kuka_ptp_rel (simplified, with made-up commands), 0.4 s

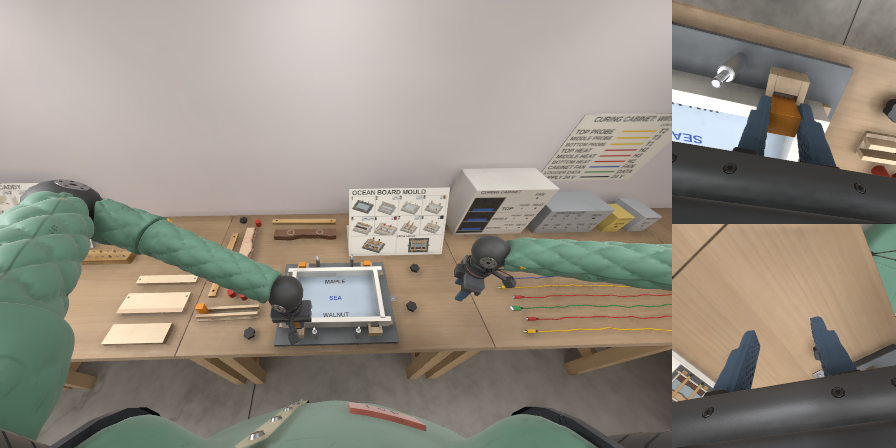R joints 89 76 -124 127 -114 62 -12, 500 -414 141, 0 0 -100, -93 36 0, 51. L joints 79 41 -126 135 50 -68 -73, 407 124 97, 1 0 -100, -2 100 0, 26. Torso joints 932. Base. Head 0 46. Camera 140 -3 832, 69 0 -72, 0 -100 0

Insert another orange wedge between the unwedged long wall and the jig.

R: PTP_REL {A1 0.05, A2 -0.21, A3 0.06, A4 -0.32, A5 0.38, A6 0.01, A7 -0.22}
L: PTP_REL {A1 -0.87, A2 -0.33, A3 -0.23, A4 -1.36, A5 -0.51, A6 0.73, A7 -0.39}
L: GRIP(1.4)
SET_torso({t1 -1.2})
